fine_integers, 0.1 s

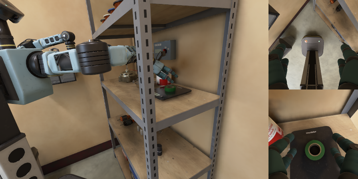R 400 -690 1045, 43 -62 -66, -82 -57 0, 79, tips 19 -48 131, 19 48 131, -19 48 131, -19 -47 131. L 411 -13 1124, 0 0 -100, 0 -100 0, 112, tips 19 66 131, 19 -66 131, -19 -66 131, -19 66 131. Camera -318 -749 1212, 89 35 -31, 33 -94 -10
39995,-68980,104522,22660,-11853,10286,7928,1859,-4775,13142,1857,4773,13123,-1857,4774,13123,-1857,-4708,13086,41100,-1257,112398,-31397,5,37,11170,1857,6611,13103,1857,-6614,13101,-1857,-6613,13101,-1857,6615,13100

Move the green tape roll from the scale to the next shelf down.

39959,-68961,104577,22665,-11858,10279,7910,1859,-4772,13145,1857,4717,13085,-1857,4718,13085,-1857,-4741,13084,41112,-1253,112391,-31407,6,20,11170,1857,6611,13103,1857,-6614,13101,-1857,-6613,13101,-1857,6615,13100
